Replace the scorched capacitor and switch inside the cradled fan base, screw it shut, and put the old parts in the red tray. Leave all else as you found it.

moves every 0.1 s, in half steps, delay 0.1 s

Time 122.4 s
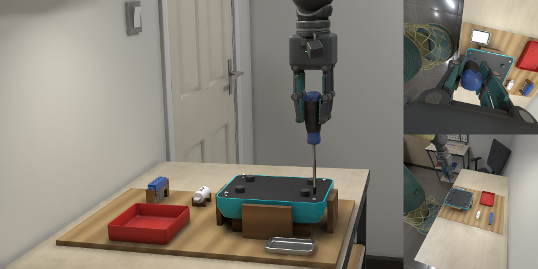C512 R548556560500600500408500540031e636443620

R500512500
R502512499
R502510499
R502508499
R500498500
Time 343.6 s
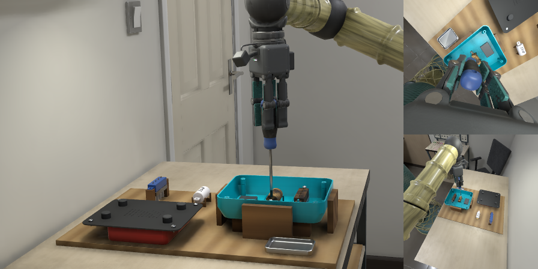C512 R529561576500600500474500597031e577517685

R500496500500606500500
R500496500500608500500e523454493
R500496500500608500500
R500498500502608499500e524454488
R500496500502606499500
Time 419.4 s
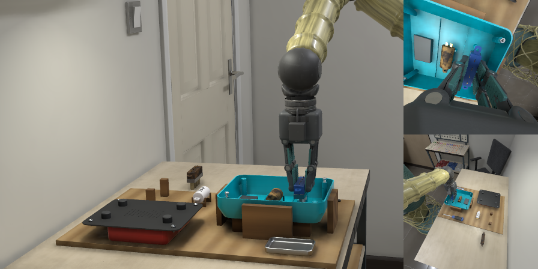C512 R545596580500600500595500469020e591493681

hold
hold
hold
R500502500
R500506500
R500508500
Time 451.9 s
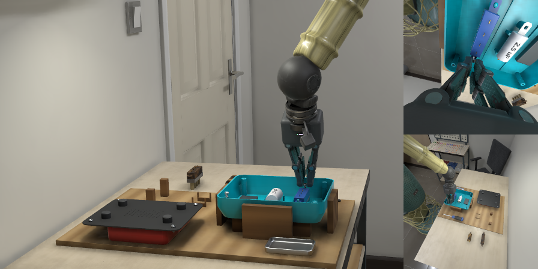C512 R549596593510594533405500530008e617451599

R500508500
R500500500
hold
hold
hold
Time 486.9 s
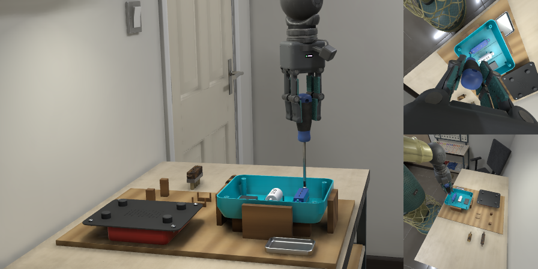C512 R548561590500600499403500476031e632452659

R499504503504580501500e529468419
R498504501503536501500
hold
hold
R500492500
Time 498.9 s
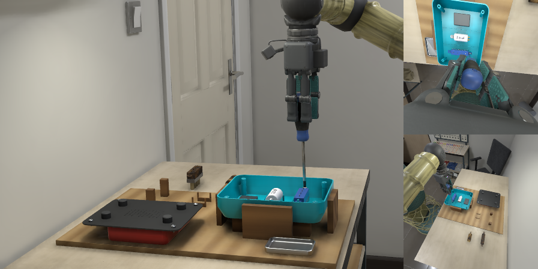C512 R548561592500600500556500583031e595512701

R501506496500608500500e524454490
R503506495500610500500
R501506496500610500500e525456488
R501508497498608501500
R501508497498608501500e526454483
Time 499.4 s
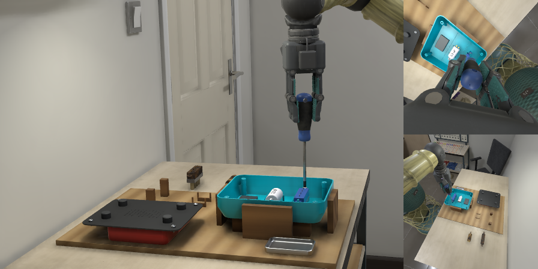C512 R548561591500600501600500505031e601499698

R501508496500610500500e525452479
R501508496502612499500e525448473
R499508496499612498500e528446468
R499508496499612498500e531444467
R499508496499614498500e532444462
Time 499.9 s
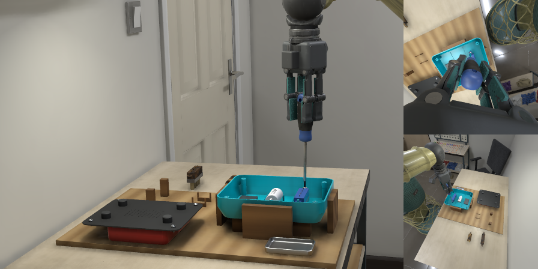C512 R548561590499600500547500412031e609485692

R499508496500616500500e535442457
R499508496500618500500e537440452
R499508498500622500500e539438445
R499506498497622499500e541438438
R497506499499620498500e541436432
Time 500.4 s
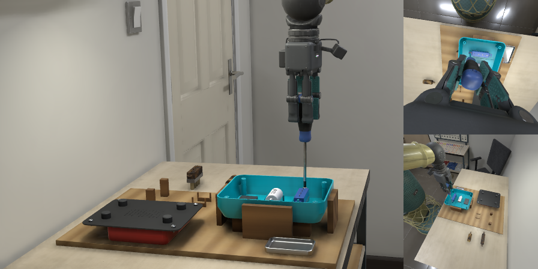C512 R548561590499600500444500417031e619469680

R497506499500620500500e542438421
R497506499500620500500
R500506500502620499500e545440404
R501506502503588501500
R501506502502542499500
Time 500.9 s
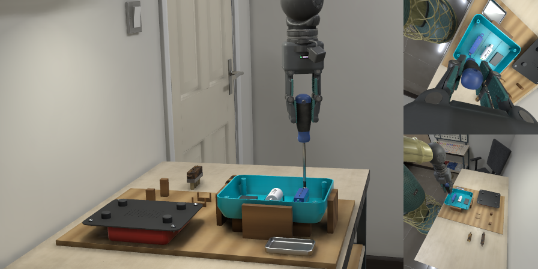C512 R548562590500600499401500514031e631453659

hold
hold
R500504500
R502492499
R500482500504492499500
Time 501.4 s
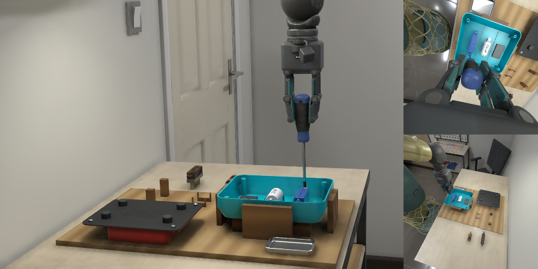C512 R548562590499600499405500531031e633451655

R500482500502450499500e485522545
R500490500500406500500e464546583
R497498503500386500500e454558592
R498500501500382500500
R501498497500384500500e453564576
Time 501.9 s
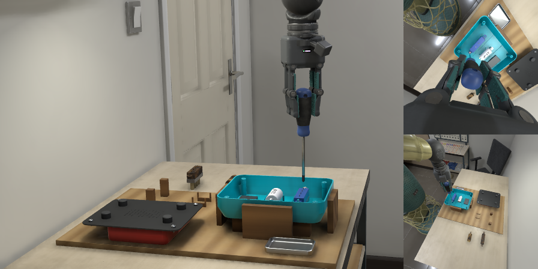C512 R548559590500600500404500473031e628458668

R501496497500382500500
R499498503499382498500e454566561
R498500501499382498500
R499500498500384500500e458562547
R501498497500386500500
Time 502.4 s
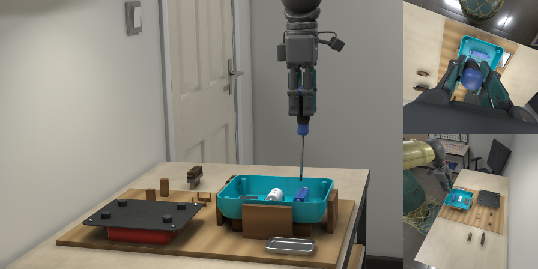C512 R547558591500600500481500402031e616475685

R502498499500388500500e463560535
R500498500500388500500
R500498500500388500500e465556528
R499496498500388500500
R499498498500390500500e469552521
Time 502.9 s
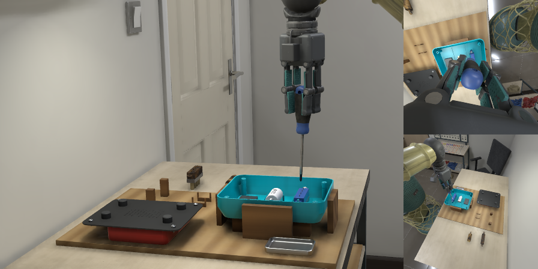C512 R548557591500600500577500436031e606491695

R500500500500390500500
R500500500500392500500e471552516
R500498500500392500500
R500498500500392500500e472548511
R499498498500394500500
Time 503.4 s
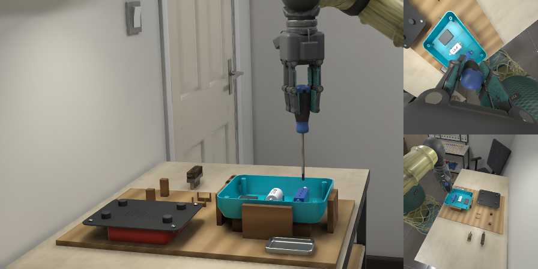C512 R547557591500600500594500533031e598504699

R500498500500394500500e473548507
R500498500500392500500
R498498501500392500500e475546506
R499496498500394500500
R499498498500394500500e475544502
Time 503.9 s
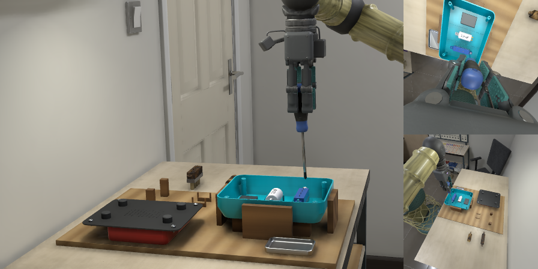C512 R547556591500600500531500595031e591517701

R500498500501426502500
R500500500500468500500
hold
hold
R499508498
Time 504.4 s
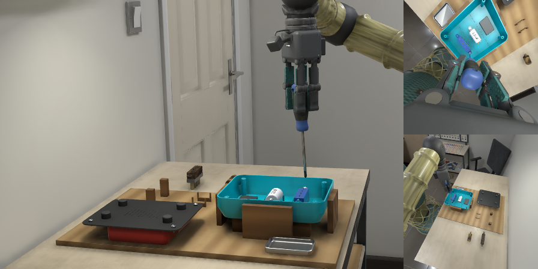C512 R547556591500600500468500595031e588523701

R500516500
R500518500
R500518500
R500516500
R500514500e497514503
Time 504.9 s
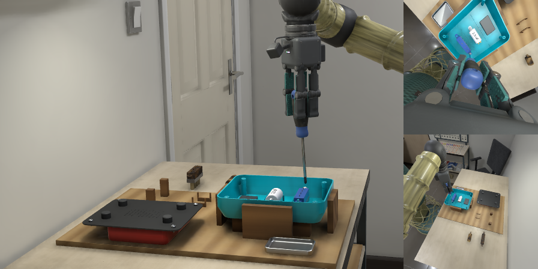C512 R547560591500600500468500595031e588524702

R500508500
R502506499500506500500
R502506499500544500500
R501506502499584498500e517470501
R501506502499604498500e520468502
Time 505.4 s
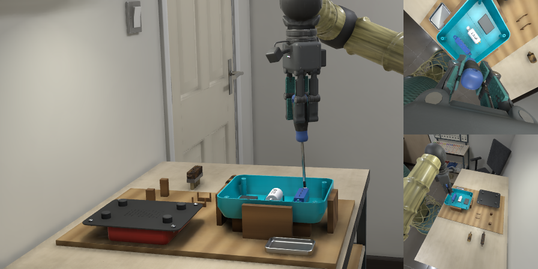C512 R547561591499600500474500597031e588524702

R503506501499608498500
R504506501499610498500e523460499
R504504501499608498500
R504506499499608498500e524460496
R504506499499610498500e523460493
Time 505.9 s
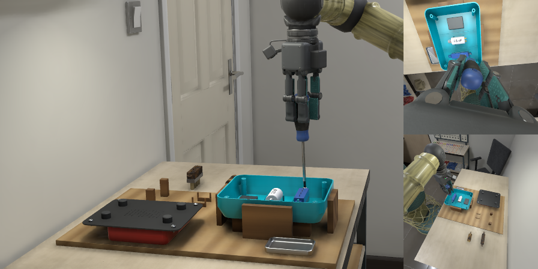C512 R548562592499600500572500569031e595513702

R505506496500610500500e522458491
R503506497500608500500
R503506495500606500500e524452484
R503506495499608498500
R501506496499610498500e525452479
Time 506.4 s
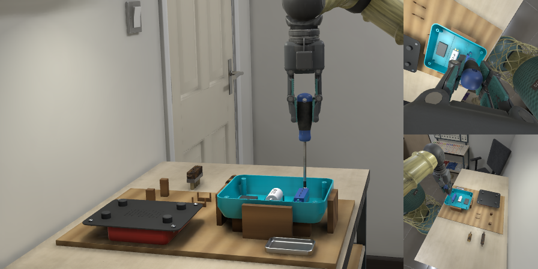C512 R549562592500600500597500475031e601500699

R501506496500610500500e524452477
R500506494500612500500e525448473
R498506494499614498500
R498506494499614498500e529444466
R498506494500614500500e531446465
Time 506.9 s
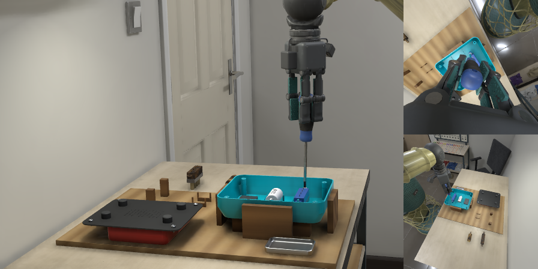C512 R549562591500600500528500404031e609486692

R499506496500614500500
R497506497498616501500e536442455
R497506497500618500500e537442450
R497506499500618500500
R497506499500620500500e544436433
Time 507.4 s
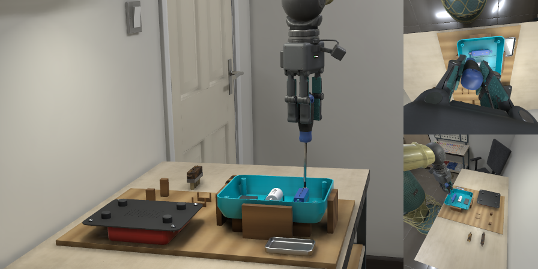C512 R548562590500600500428500430031e618470681

R498504501501620502500e542438428
R496504501502620499500
R499504503502592499500e535452426
R501504502504546501500
R501504502
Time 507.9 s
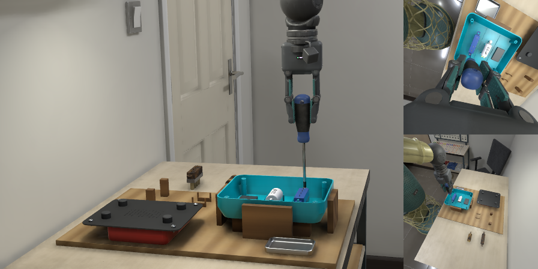C512 R548562590500600499404500527031e630455662

hold
R500504500502500499500
R502498499
R500486500
R500482500502472499500e495512523
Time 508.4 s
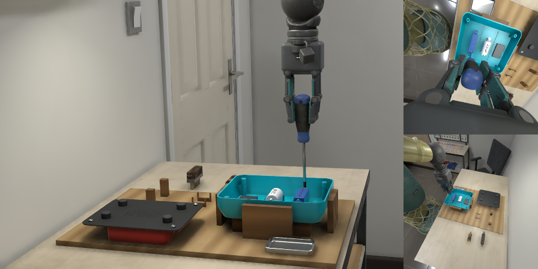C512 R548562590500600499405500532031e631454661

R500488500500424500500e473538561
R499496503500392500500e458556579
R499498503500382500500e452564580
R499498498500382500500
R499496498500384500500e454564561
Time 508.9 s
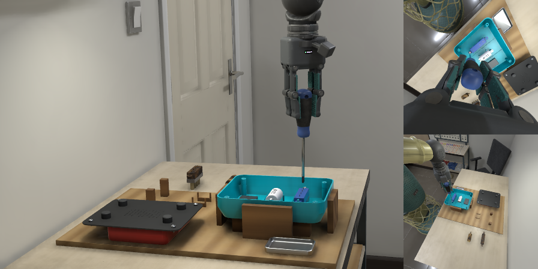C512 R548559590499600500404500473031e624464675

R499498498500384500500
R500500500500386500500e459562549
R500498500500388500500
R500498500500388500500e462560538
R500498500500386500500e462560533
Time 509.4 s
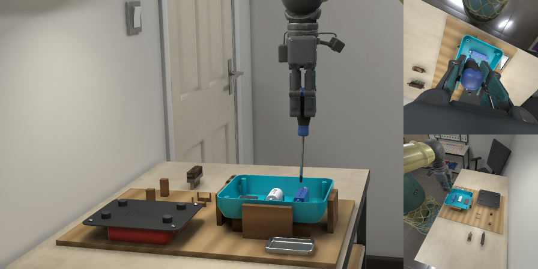C512 R548558590499600500490500401031e613480689

R500498500500388500500e465558528
R499498498500390500500
R499498498500390500500e469552521
R502498499500392500500e468552519
R500498500501392502500e469550516
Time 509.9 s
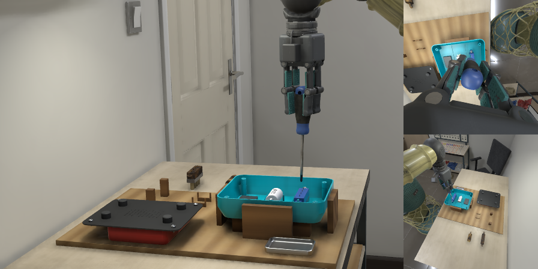C512 R547558590500600500581500442031e603495697

R500498500501392502500
R500498500500392500500e472548511
R500498500500392500500
R500500500500392500500e473548507
R502498499500394500500
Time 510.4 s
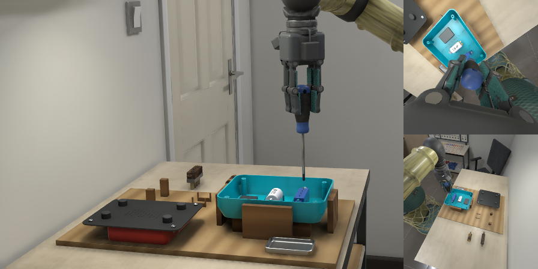C512 R547557591500600500592500539031e596508700

R499498498501392502500e474546504
R499496498501392502500
R500498500500392500500e475546502
R500498500500392500500
R500500500500400500500e477542499
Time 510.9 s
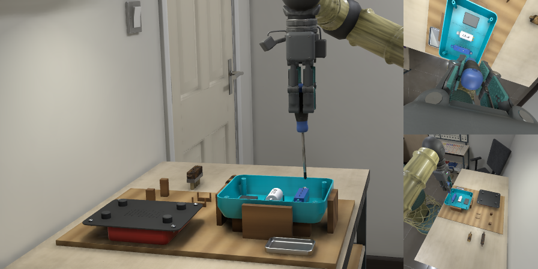C512 R547556591500600500516500599031e589520701

R500498500500438500500
R499500498500478500500
hold
hold
R498506501e504496501
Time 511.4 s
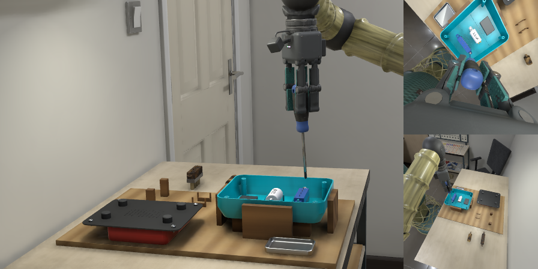C512 R547556591500600500468500595031e586526701

R498514501e509488501
R500518500e509488503
R499516498e509486503
R500516500
R500512500
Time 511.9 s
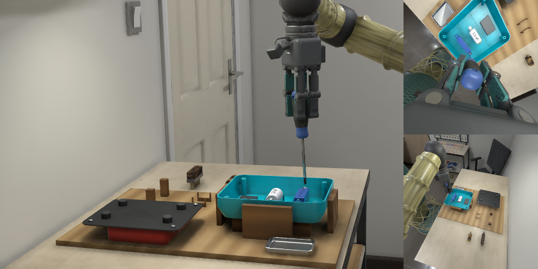C512 R547560591500600500468500595031e588523702

R500510500
R500506500500506500500
R500506500500544500500
R501506502500586500500e517470501
R503506501499604498500
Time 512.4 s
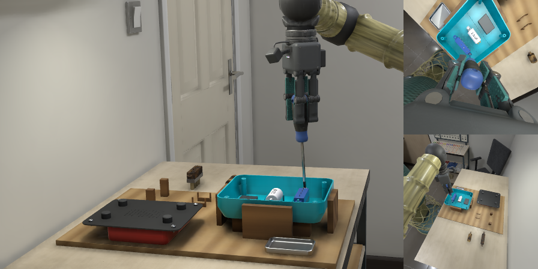C512 R547562591499600500474500597031e589522702

R503506501499608498500e523462499
R503506501499610498500
R504506501499610498500e523460495
R504506499500608500500e521462493
R503506497500608500500
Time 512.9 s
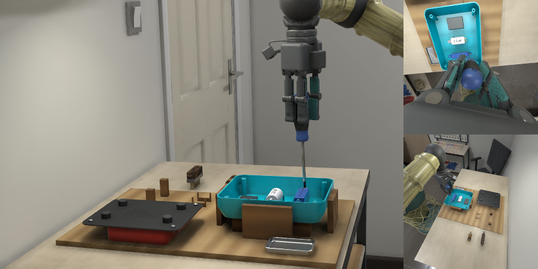C512 R547562592500600500565500576031e596510702

R503506497500608500500e524454488
R503506495500610500500
R503506495500608500500e525454486
R503506495500608500500
R501506496498608501500e527454481
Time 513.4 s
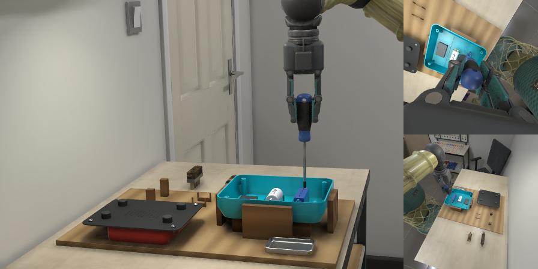C512 R548562592500600500599500485031e603498698

R501506496500610500500
R501506496500612500500e529448472
R501506496500614500500
R499506496500616500500e530444463
R499506496500616500500
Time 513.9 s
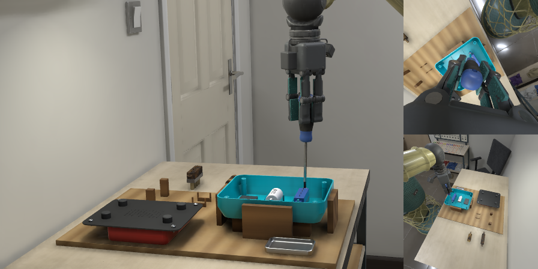C512 R549562591500600500538500408031e611483691

R497506497500616500500e535440453
R497506497500612500500e526456462
R497506499500600500500e521464466
R497506499500594500500
R499506498500602500500e535448445
